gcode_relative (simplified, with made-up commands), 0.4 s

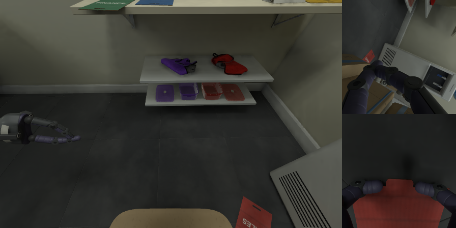R 90 -358 3, 0 0 -100, 56 83 0, 43, tips 0 -30 130, 0 30 131. L 432 307 539, 26 -88 -41, 44 -27 86, 0, tips 0 -27 136, 0 -34 156. Base. Head 0 50. Camera 218 0 870, 64 0 -77, 0 -100 0

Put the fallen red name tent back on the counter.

T1 G91 G1 X0.3 Y0.0 Z-1.7 A0.0 B0.0 C0.0 S43.3
T2 M100 (thumb) 0.0 0.6 -0.2
